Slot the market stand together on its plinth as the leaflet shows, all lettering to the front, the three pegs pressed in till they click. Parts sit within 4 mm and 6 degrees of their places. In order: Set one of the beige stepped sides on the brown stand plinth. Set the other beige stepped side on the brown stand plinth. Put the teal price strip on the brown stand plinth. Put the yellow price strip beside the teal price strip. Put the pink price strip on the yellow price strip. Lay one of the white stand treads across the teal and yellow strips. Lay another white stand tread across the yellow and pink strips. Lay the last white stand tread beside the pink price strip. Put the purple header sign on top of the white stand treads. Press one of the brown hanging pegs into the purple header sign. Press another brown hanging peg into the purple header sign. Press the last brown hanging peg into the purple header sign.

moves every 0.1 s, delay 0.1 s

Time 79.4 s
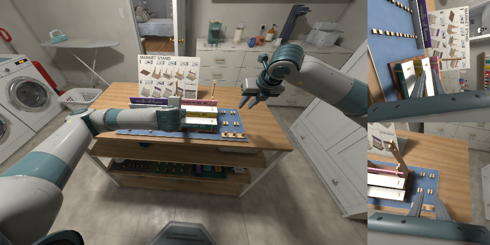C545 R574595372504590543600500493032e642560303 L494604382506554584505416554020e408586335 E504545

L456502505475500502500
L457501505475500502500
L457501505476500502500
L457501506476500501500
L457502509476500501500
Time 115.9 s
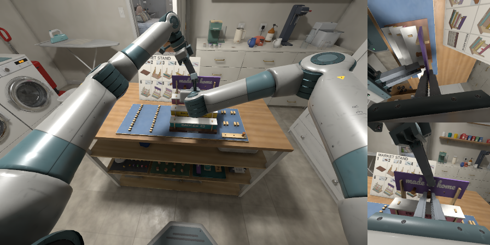C545 R517589402505532594600501494014e593539332 L520582409547588496508500600005e441551345 E504545

R501499506e500500500
R500499506e500499500
R501499507e500499500
R501499508e501501500
R501499508e501500500
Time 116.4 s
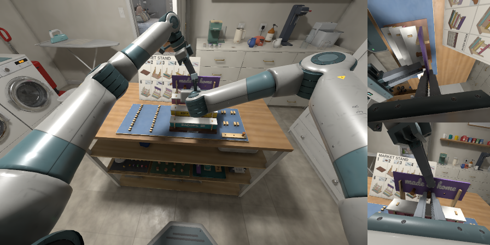C545 R517589404505531595600500495014e593539332 L519582409547588497508499600005e441551346 E504545

R501499507
hold
R501499502
R501499499
R501499497
R500499496
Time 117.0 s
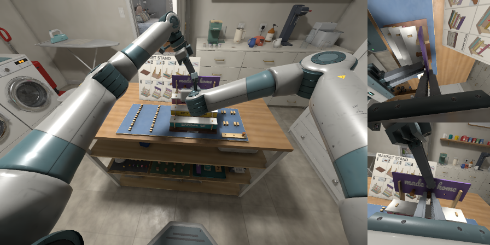C545 R517589405505531595600500495014e593538332 L519582409547588497508499600005e441551346 E504545

R500499497
hold
hold
R500499498500500500518
hold
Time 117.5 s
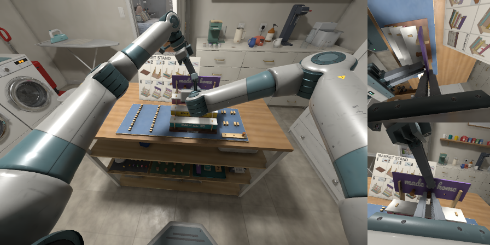C545 R518589404505531595600500495016e593538332 L520582409547588496508500600005e441551345 E504545

R500499498
hold
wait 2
R500500487499500500500
R503500476497500501500
R511502468491500501500e515493494
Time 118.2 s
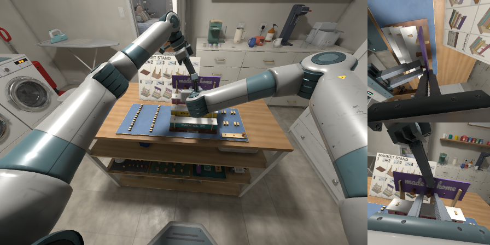C545 R518589402505531595600500495032e593538332 L520582409547588496508500600005e441551345 E504545

R522505468484500501500e527486488
R530507471479500501500e536481483
R534508474476500501500
R535508476475500502500
R535507477474501502500
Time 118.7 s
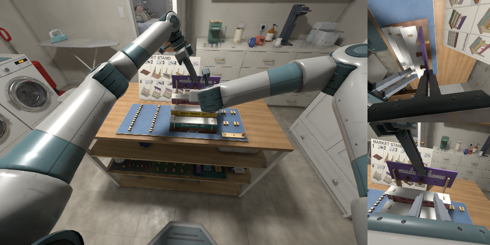C545 R527591390504553585600500495032e604533327 L520581409547588497508500600005e441551346 E504545

R535507477474501502500
R534506476474500501500e533487478
R534506476475500502500e531489478
R534506476475500502500
R535507476475500502500
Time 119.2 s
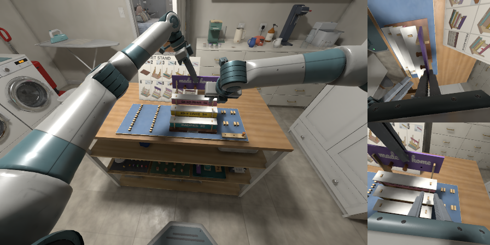C545 R542595381503579561600501494032e619527318 L520582409547588496508500600005e441551346 E504545

R534508476475500502500
R534510476474500501500
R533513477474500501500
R533517478474500501500
R532520479475501502500
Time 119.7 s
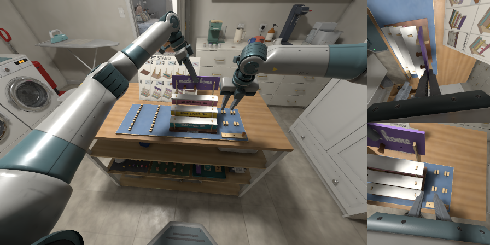C545 R556599372501596529600501494032e628528311 L519582409547588497508500600005e441551346 E504545

R533523480475501501500
R532525481475501501500
R532527481475500501500
R532527482475500501500e498519506
R531529481476500501500
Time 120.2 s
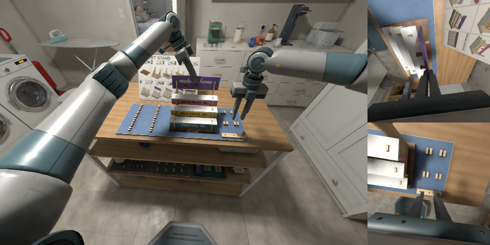C545 R570609365499600494600500493032e632534310 L519582409547588496508500600005e441551346 E504545

R529530482477500501500
R523533484482500501500
R516535487487500501500
R508533491493500500500
R503528493
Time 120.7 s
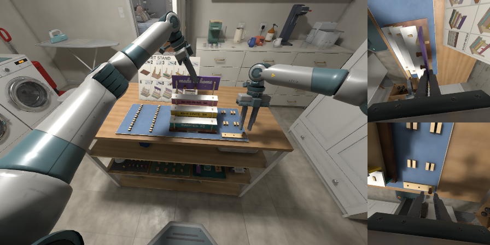C545 R580623358497594467600500493032e631543312 L519582409547588496508500600005e440551345 E504545

R500518496
hold
hold
hold
hold
R499499499500500500468
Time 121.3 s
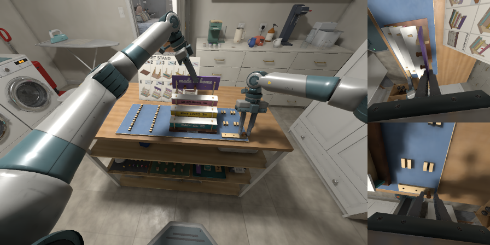C545 R580629357498594466600500493032e631547313 L519582409547588497508500600005e441551345 E504545

hold
hold
hold
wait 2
R499488500
R498478500502500500500
